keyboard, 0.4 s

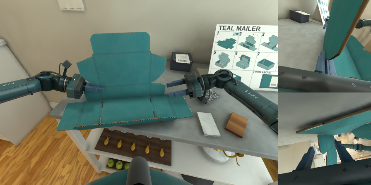R 140 358 416, -93 35 9, -10 1 -100, 58. L -164 338 401, 96 26 10, 11 -3 -99, 3. Base. Head 0 42. Camera 407, 0 67 74, 100 0 0

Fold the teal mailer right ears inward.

R> a32 f2 s19 q1 L> x3
